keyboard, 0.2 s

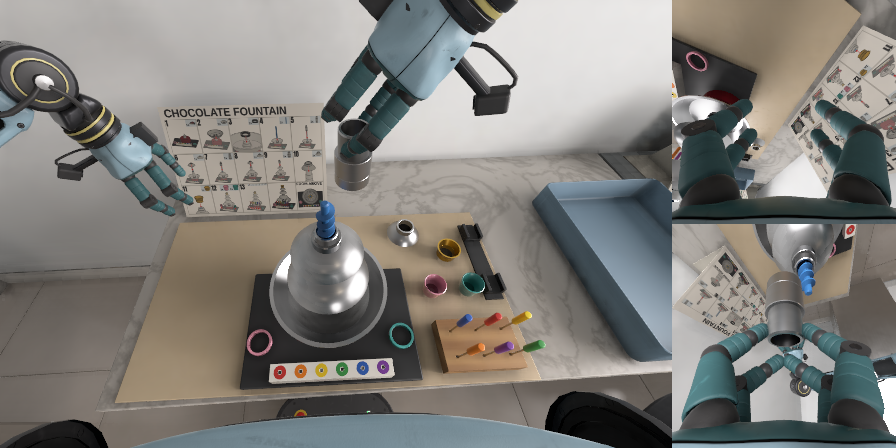R 10 170 259, -54 82 18, -32 0 -95, 31, tips 19 -22 131, 19 25 131, -19 6 126, -19 -7 126. L -298 364 343, 23 97 12, -46 0 89, 65, tips 18 40 131, 19 -41 131, -19 -40 131, -19 40 131. Base. Head -3 54. Camera 643, 0 81 59, 100 0 0

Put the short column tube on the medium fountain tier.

R> a19 f3 s14 q3 x15 L> x1
